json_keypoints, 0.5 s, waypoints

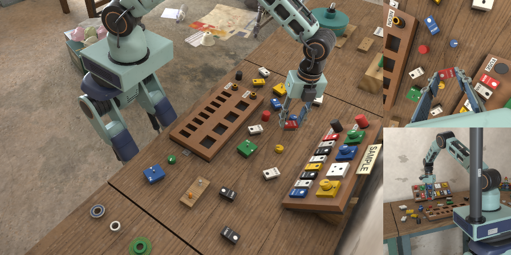R 621 137 79, 0 0 -100, 77 64 0, 45. Base. Camera 770 -602 777, -41 54 -74, 79 61 2
{"arm": {"points": [620.5, 136.7, 198.9, 596.1, 116.5, 78.7, 645.7, 157.6, 79.0]}, "base": [0.0, 0.0, 0.000]}

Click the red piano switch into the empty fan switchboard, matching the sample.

{"arm": {"points": [512.2, 146.7, 204.8, 515.4, 120.0, 84.7, 507.9, 173.9, 84.9]}, "base": [-0.1, -0.2, 0.000]}
